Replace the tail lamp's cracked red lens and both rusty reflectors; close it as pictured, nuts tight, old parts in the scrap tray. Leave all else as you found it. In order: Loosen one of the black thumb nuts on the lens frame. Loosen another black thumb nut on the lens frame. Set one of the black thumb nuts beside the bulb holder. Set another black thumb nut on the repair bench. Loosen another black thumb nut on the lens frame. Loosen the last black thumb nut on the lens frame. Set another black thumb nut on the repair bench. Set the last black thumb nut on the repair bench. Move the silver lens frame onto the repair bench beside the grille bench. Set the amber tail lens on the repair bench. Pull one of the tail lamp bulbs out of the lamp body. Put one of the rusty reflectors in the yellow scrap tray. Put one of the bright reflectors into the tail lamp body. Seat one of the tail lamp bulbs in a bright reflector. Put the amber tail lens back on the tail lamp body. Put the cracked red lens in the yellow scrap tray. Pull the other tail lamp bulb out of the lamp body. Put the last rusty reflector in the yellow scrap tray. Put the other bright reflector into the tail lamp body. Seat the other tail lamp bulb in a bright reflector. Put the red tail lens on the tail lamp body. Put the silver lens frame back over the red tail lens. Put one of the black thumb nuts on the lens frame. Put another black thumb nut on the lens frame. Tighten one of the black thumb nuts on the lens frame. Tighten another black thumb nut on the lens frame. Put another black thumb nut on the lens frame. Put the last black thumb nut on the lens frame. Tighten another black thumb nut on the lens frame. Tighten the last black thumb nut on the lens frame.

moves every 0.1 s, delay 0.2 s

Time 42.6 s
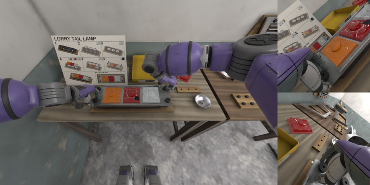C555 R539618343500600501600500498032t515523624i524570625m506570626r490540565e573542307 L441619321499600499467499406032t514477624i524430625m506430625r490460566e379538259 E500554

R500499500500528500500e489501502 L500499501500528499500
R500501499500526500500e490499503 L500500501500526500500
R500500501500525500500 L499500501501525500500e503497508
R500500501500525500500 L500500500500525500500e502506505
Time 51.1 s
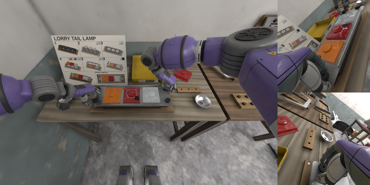C555 R539618343500600500593500463032t515523625i523571625m506570625r490541566e567540309 L441618321500600499436499423032t515477624i524430625m506430625r490460566e379535257 E500554

R500501500499526500500 L500501501500526500500
R500499500500526500500 L500500499500526500500e503511507
R500499500500532500500 L500499500500534500500e505518510
R501501500500543500500 L500501499500544500500
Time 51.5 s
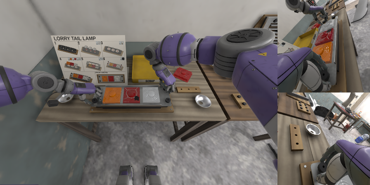C555 R539618343500600500574500433032t515523625i523571625m506570625r490541566e563541310 L441618321499600500414499449032t515477624i524430625m506430625r490460566e380533260 E500554

R500501500500551500500 L501500500500552499500
R501500501500555500500 L502499501500556499500
R501501500500557501500 L501500500500558500500
R501501500501556501500 L500500500500557501500e531504541
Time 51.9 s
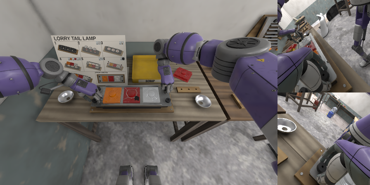C555 R539618343500600500511500401032t515523625i523571625m506570625r490541566e565545309 L441618321500600500402500519032t515477624i524430625m506430625r490460566e384540268 E500554

R501500499500557500500 L500500500500558501500
R500499500500557501500 L500500500500558501500e533498534
R500500500501558501500 L500501500501559502500e532493530
R501499499501558501500 L499500501501559502500
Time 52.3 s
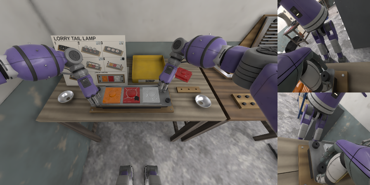C555 R539618343501600500432500427032t515523625i523571625m506570625r490541566e580548303 L441618321502600500451501587032t515477624i524430625m506430625r490460566e396543285 E500554

R500500498500555501500 L499501500501556502500e522492518
R500500499500551501500m501501501 L498501501501551501500
R499499500501546501500e524480481 L498500501501546501500
R498499499502529501500m500501500 L499500501500529501500
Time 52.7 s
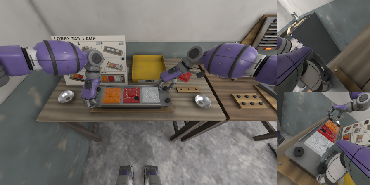C555 R539618343501600499400501503032t515523625i523571625m506570625r490541566e600546291 L441618321501600500533500594032t515477624i524430625m506430625r490460566e407540296 E500554

L500500501500511501500
hold
hold
R500500499500499500500t501503500i500498500m500498500 Lt500498500i500502500m500502500
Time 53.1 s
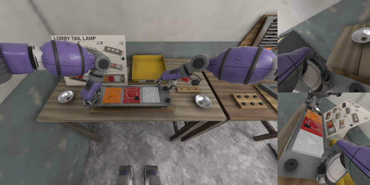C555 R539618343500600500407500537033t514523625i523571625m506571625r490541566e607540286 L441618321500600500563500577032t515477624i524430625m506430625r490460566e410538298 E500554

R500500499500497500500t501506500i500495500m500495500 L499500500500498500500t500495500i500505500m500505500
R500500500500495500500 L499500500500495500500
R500500501500493500500t500500499i500495500m500495500 L500500500500493500500t500496500i500505500m500505500
R499500500500488500500t500499499i500495500m500495500 L500500500500488500500t500501500i500505500m500505500
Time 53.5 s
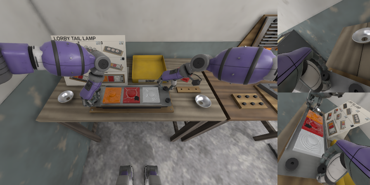C555 R539618343500600500406500534028t515525625i523568625m506568625r490541566e607540286 L441618321500600500562500579026t515474624i524433625m506433625r490460566e410538298 E500554

R499500500500481500500t500505499i500499500m500499500 L500500500500480500500t500495499i500502499m500501499e497500498
R500501500500465500500t501513498i500497499m500498499r500500499 L500500500500464500500t501486496i499504498m500504497r500500498
R500501501500450499500t501521495i499494498m500495497r500500497 L500500500500451500500t502478493i498507497m500507496r500500497
R499500501499443500500t501523493i499491497m500492496 L499500500500443500500t503479493i498508497m499508497e480505483
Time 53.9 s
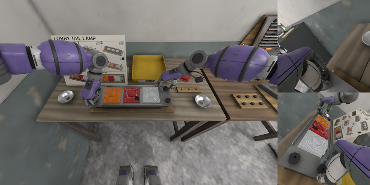C555 R539618343500600500401500511023t516526624i523563625m506564625r490541566e605542287 L441618321500600500540500592021t515473624i524437625m506436625r490460566e409539297 E500554

R498499501499442500500r500500497 L499499500500442500500t503479493i498510497r500500497
R498499500500441500500t499522493i498489496m500491497r500500497 L499499499500442500500t503480494m500508498r500500497e471501473
R498500500500440499500t499521493 L499499499500441499500m500508497
R498499500500441499500r500500497 L499499499500442499500r500499497e467497463
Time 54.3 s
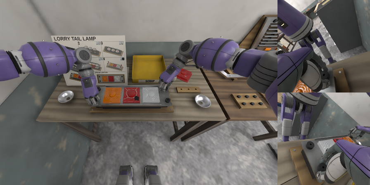C555 R540618343499600500426499433018t517530624i524564625m506563624r490541562e589547299 L441618322499600500459500591018t514470623i523436625m505437624r490460562e402542291 E500554

R498499500501442499500r500501497 L499499499500442499500
R498499500501441499500 L500499499500441500500
R498499500501443499500 L500500499501443500500i499510497r500499498e475492459
R498499501500452498500r500501498 L500499499501452499500
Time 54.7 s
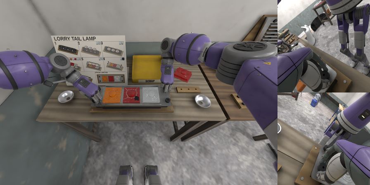C555 R539618343499600500504500400018t517530624i523564625m507563625r490541558e569547308 L441618322499600499403499526018t514470624i523436625m506437624r490459558e388541276 E500554

R499499501500461499500e494488503 L499499499501461499500
R499499501501463499500 L499500499500464500500t504480493r500499499
R499499501501466499500 L500500499500467500500
R499499501501469500500 L500500499501470500500
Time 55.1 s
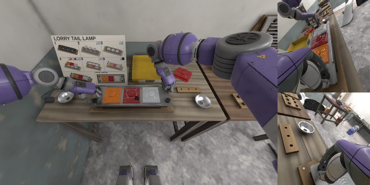C555 R539618343499600499567500425018t517530624i523564625m507563625r490542556e563543310 L440618322499600499409499458018t514470624i524436625m506437624r490458557e380538261 E500554

R499500501501470500500 L500500499501471500500
R499499501501470500500 L501500499500471500500
R499499501501468500500t498520493r500501500 L501500499500468500500
R499500501501465500500 L500500499500465500500
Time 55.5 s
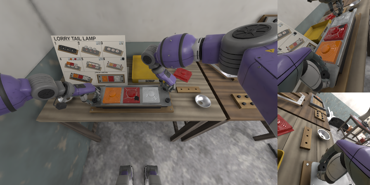C555 R539618343500600499591500459018t517531624i523564625m507564625r490542556e565539310 L441618322500600499433499426018t515470624i524436625m506437624r490457556e378537256 E500554

R499499501501462500500 L500499500501462500500
R499499501501456500500 L501500500501456501500
R499499501500449500500t502519494m499488495 L501500500500449501500
R500500501500444500500e533487487 L500500501500443501500e523518544
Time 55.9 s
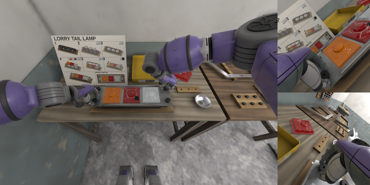C555 R539618343500600500600500510018t514531624i523564625m507565625r490543556e570534309 L441618321501600499479499402018t515470624i524436625m506437624r490457556e379541256 E500554

R500500501500442501500 L500500501500442501500
R499500500500443501500t503521493i499490497m500489495e547499476 L500500501500443501500e534520545
R498500500500442501500e553511468 L500500501499441501500
R499500500500443501500e550516464 L500499501499443501500
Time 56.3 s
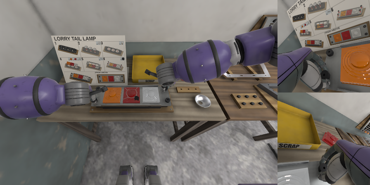C554 R539618343500600499552500586018t514530624i523563625m506564625r490543556e583528304 L441618322501600500565499424018t515470624i524436625m506438624r490457556e387548272 E500554

R499499501501445500500e538509468 L500500501499445501500e529508527
R499499501501460500500 L499500500499460501500e521497521
R499499501501481501500t504522492m500490496 L499499500499481501500
hold
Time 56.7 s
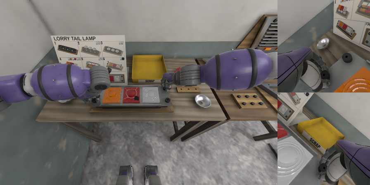C555 R539618343501600499481501598018t514530624i523562625m506564624r490543556e603532290 L441618321501600501599499489018t515470624i524437625m506438624r490457556e400555286 E500554

hold
Rt502516495i499494498m500493497e500503500 Lt502486496i498507498m500505498
R498499501500503500500t501505499i500498499m500498499 L499500501500503500500t500496499i500502499m500502499e500493502
R498499501500505500500t500499500i500501500m500501500e500508499 L499500501500505500500t500501500i500499500m500499500e499490503
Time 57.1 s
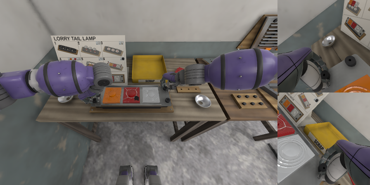C555 R539618342500600500464500593018t515529624i524562625m506563624r490543556e605531288 L441618321500600500600500506018t515471624i524437625m506438624r490457556e403554289 E500554

R498499501500508500500t500499500i500501500m500501500e500510499 L499500500500507500500t500501500i500499500m500498500e498491502
R499500501499513500500t500499500i500503500m500502500 L500500500500513500500t500501500i500498500m500498500
R499500501499521500500t501499500i500503500m500503500 L500500500500521500500t500501500i500497500m500497500
R499501500500536500500t501497499i500505500m500505500r500499502 L499500500499535500500t500503499i500496500m500496500
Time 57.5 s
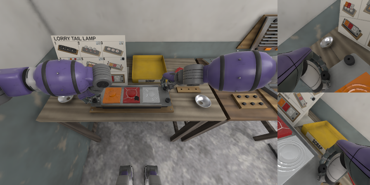C555 R539618343500600501470500595022t514526624i524563625m506564625r490543556e606534287 L441618321500600500600500500021t515473624i524436625m506437624r490457556e402551290 E500554

R499501499500550500500t502497500i500505501r500499505e471511524 L499500500500549500500t500503499e476483480
R500501500500558500500m500503501r500499505 L500500500500557499500t500502500
R500500501500560499500t501499500r500499505 L500500500500559499500m500499501r500502504
R500502499499559499500t500501500i500501500r500499505e457516525 L500500499500558500500i500499501m500498501r500501505
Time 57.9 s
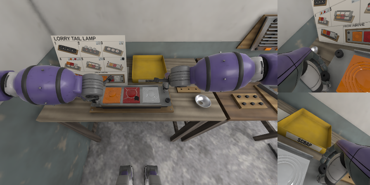C555 R539618343499600500530500595031t515523624i524569625m506569625r490542559e599539293 L441618322500600500581500441029t515476623i524432625m506432624r490457556e396547285 E500554

R500500499500558499500r500498504 L500499499501557500500r500501505
R500500498500555499500r500499503e461505518 L500499500501554499500i500499500r500501505
R499501498499551499500e462490517 L500499500500551499500m501499500r500501505
R499500499499545499500e466483514 L500500500500545499500i500499500
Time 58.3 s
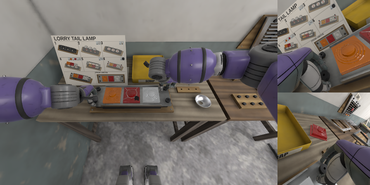C555 R539618343499600500592501540032t515523624i524570625m506570625r490540565e583545303 L441618321499600499509499400031t515477624i524430626m506430625r490458561e383540266 E500554

R500499500499536499500e474486510 L500499501500535498500
R501499500499530499500 L500499501500529498500
R501499500500528499500e486498504 L500499501500528499500
R500499500500527499500 L500499501500527499500
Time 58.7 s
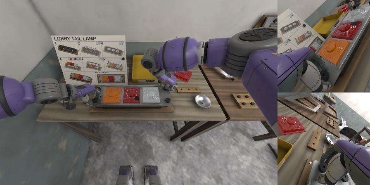C555 R539618343499600500599501484032t515523624i524570625m506570625r490540566e569540308 L441618321499600499454499411032t515477624i524429625m507430625r490459566e379536257 E500554

R499499500500527500500e491501502 L499500501501526500500
R500501499500525500500 L499501501501525500500e502502506
R500500500500525500500 L500500500500526500500e502510505
R500500500500527501500 L501500499499528500500e504514508
